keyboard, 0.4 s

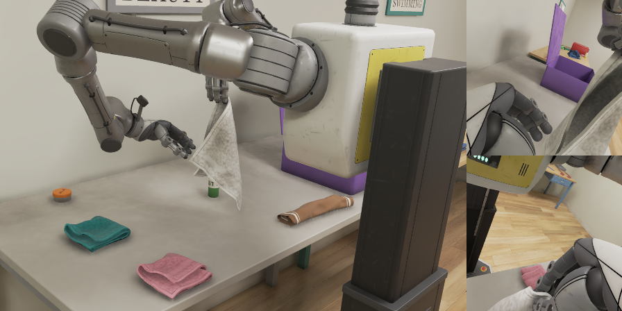R -13 293 1401, 6 100 0, -6 0 -100, 0, tips 18 48 132, 26 62 136, 6 60 134, -11 55 131. L -99 441 1373, 80 58 -13, -17 0 -99, 40, tips 14 -23 134, 25 -79 135, 7 -79 135, -12 -80 132. Base. Camera 667, 2 31 95, 100 -7 0

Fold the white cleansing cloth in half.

L> d14 f11 s3 z2 index 0 -2 0 middle 0 -2 0
